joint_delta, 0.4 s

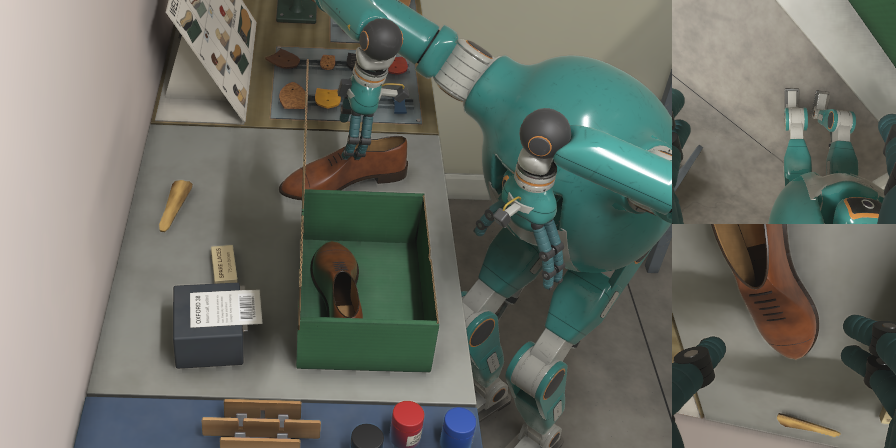R joints 153 90 -88 128 117 -107 12, 377 -270 139, 4 -23 -97, 56 81 -17, 80, tips 0 -49 145, 12 47 146, -12 48 147. L joints 154 76 -88 107 -55 100 -24, 435 174 189, 0 0 -100, 0 -100 0, 126, tips 0 75 145, 12 -74 147, -12 -74 147. Torso joints 324. Base. Camera 1445 761 1231, -53 -52 -67, -73 68 5

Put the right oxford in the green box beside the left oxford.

R470532502514535468358501t500500500i500500500m500501500 B500500500
